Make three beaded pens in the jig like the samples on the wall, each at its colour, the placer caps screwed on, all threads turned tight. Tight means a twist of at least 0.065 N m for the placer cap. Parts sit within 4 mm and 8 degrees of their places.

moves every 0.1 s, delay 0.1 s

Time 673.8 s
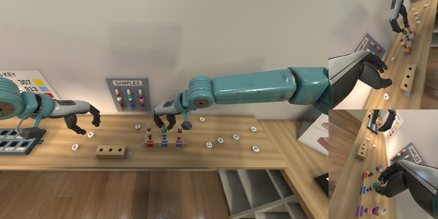C545 R505602330501600500405501532018t515530624i524563626m507563625e594536301 L438590319500600500443500418030t515476625i524431625m506431625e371537250 E500545

R499500503500465500500e494524503
R500500501500464500500
R500500500500458500500
R499500500500451500500
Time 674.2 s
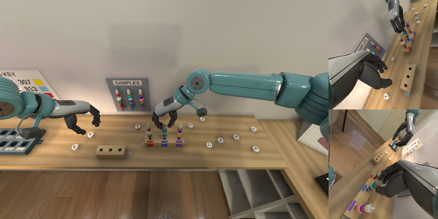C545 R505601331501600500401501483018t515530624i524563626m507563625e589545303 L438590319500600500443500418030t515476625i524431625m506431625e371537250 E500545

R499501500499447500500
R499500501500446500500
R498500501500445500500e437497506
R498500500500445500500
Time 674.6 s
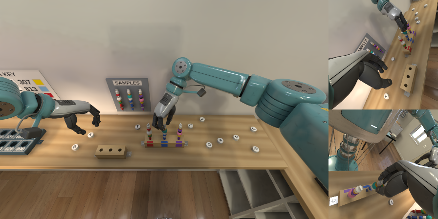C545 R504601331499600499451499413018t515530624i524563626m507563625e566549306 L438590319500600500443500418030t515476625i524431625m506431625e371537249 E500545

R499499500501461499500
R500500500501483499500
hold
R501500501
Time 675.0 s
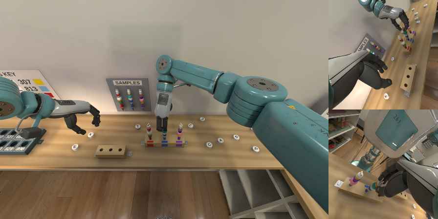C545 R504601331500600499475499403018t515530624i524563626m507563625e554548305 L438590319500600500443500418030t515476625i524431625m506431625e371537249 E500545

hold
Rt500501500i500498500m500499500
R499500500500502499500t500505500i500494500m500495500
R499500500501504499500
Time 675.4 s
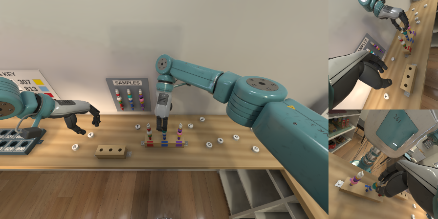C545 R504601331500600500474500404014t515532624i524561626m507562625e554547305 L438590319500600500443500418030t515476625i524431625m506431625e372537249 E500545

R499501500501508500500t500505500m500495500
R500501500500514500500t500503499i499497499m500498499
R501501499500528500500t501508497i499495498m499497498e535501502
R501501499500543500500t501511496i499494498m499495498
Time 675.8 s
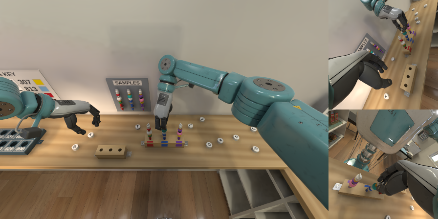C545 R504602331501600501451501413007t515535624i524557625m506558625e563548306 L438590319500600500443500418030t515476625i524431625m506431625e372537249 E500545

R502501500500551501500
R502500500500553501500t502510497m500495498e558498491
R502500499500551501500
R501500499500549501500t503510497i499495498e541484489
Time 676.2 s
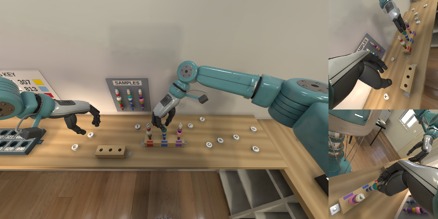C545 R504602331501600500405501470005t514537623i524556625m506558625e586547303 L438590319500600500443500418030t515476625i524431625m506431625e371537249 E500545

R501500499501546501500
R501500499500541501500t503509498
R500500499499538501500
R500500499499537500500t504508498e502491499
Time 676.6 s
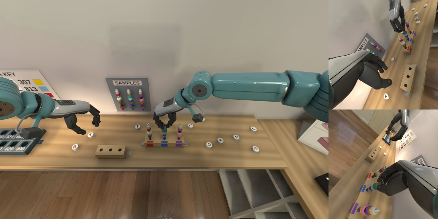C545 R505602330501600500405501531005t513537624i524556625m506558625e594538301 L438590319500600500443500418030t515476625i524431625m506431625e371537249 E500545

R500501499500538500500i498497499
R500501500500539501500t504506498i499497499m500496498
R499500500500543501500
R499500500501549500500t505506498i499498499
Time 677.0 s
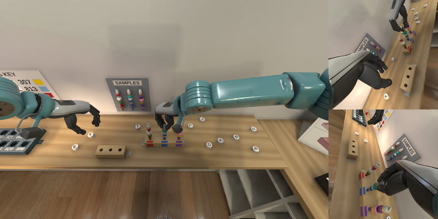C545 R505602330501600499438501578005t514537624i524555625m506559625e591539302 L438590319500600500443500418030t515476625i524431625m506431625e371537250 E500545

R498500501501553500500e462506512
R498500501501554501500
R499499501501554500500t501508497i500498500m499493497e453508508
R500499500500552500500t500509497m499492497
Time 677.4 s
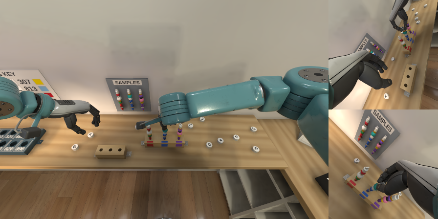C545 R504602330500600500511500599004t517537624i523554624m506559625e574543306 L438590319500600500443500418030t515476625i524431625m506431625e372537249 E500545

R500500499500535499500
R500500499500514499500
R501500499500503500500
Rt500507498i500501500
